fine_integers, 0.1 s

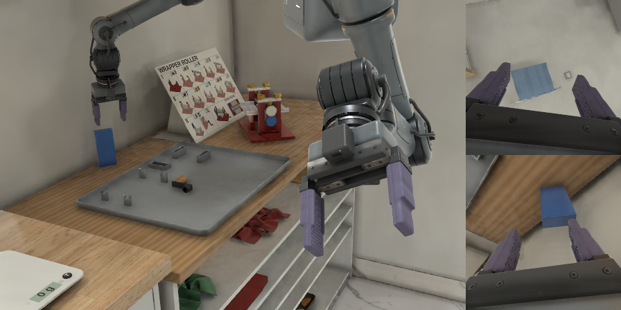R 575 -490 1007, 8 -24 -97, 93 37 -1, 72. L 161 703 1208, 19 82 -54, -77 47 44, 94. Base. Camera 331 1212 1499, -8 -93 -35, -99 10 -4
57526,-48959,100676,16458,24168,-2271,7181,16117,70261,120792,-9072,21679,10437,9400,0,0,0

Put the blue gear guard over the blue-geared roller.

59713,-48316,100616,16954,23616,-2346,7181,16115,70251,120799,-9064,21681,10428,9400,-2,-10,0
